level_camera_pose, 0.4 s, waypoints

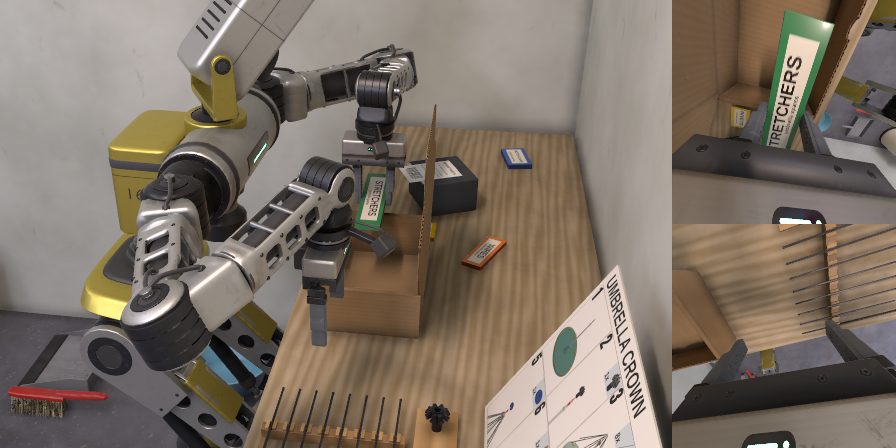R -17 716 1012, 0 100 0, -20 0 -98, 110. L 63 729 1397, 0 100 1, -99 0 15, 44. Base. Camera 858, 0 49 87, 100 1 0
R496679503500600500480500402110 L516682599500600501401500515044 B500500500

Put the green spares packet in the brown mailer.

L509685572500600500401500516036
